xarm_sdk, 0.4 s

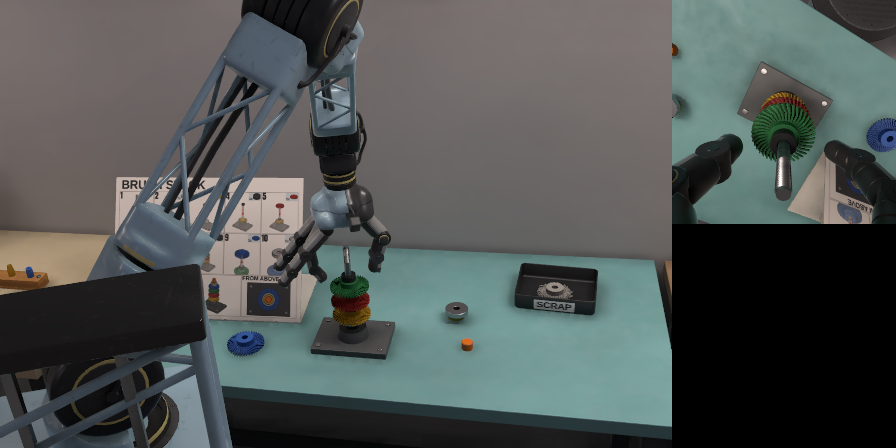R 523 -388 172, 0 0 -100, -2 100 0, 80, tips 0 -53 176, 30 125 157, 0 51 178, -30 125 157. Camera -808 -192 975, 88 -12 -47, -18 -98 -8
arm.set_servo_cartesian([523.0, -388.1, 171.6, -179.8, 0.2, -178.7])
arm.set_gripper_position(446)
arm.move_thumb(0.0, -52.7, 176.2)
arm.move_index(30.3, 124.8, 156.6)
arm.move_middle(0.0, 50.6, 178.2)
arm.move_ring(-30.3, 124.8, 156.9)

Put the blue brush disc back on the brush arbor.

arm.set_servo_cartesian([522.8, -387.7, 176.5, -179.9, 0.1, -178.7])
arm.set_gripper_position(450)
arm.move_thumb(0.0, -54.0, 176.7)
arm.move_index(30.3, 124.1, 156.9)
arm.move_middle(0.0, 51.9, 178.7)
arm.move_ring(-30.3, 124.8, 156.8)
